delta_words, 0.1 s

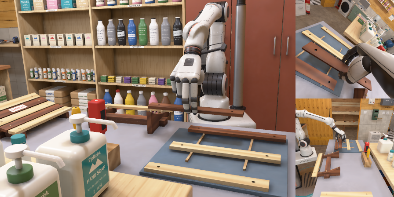R 157 345 1125, 2 100 2, -38 2 -92, 38, tips 21 36 176, 33 96 178, 9 96 178, -15 60 80, -31 60 72. Base. Camera 483, -1 26 96, 100 4 0

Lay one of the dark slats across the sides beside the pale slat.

R left 43 up 15 away 30 tipaway 1 close 15t502527492i498486497m500485495r500500500l501500500 B500500500
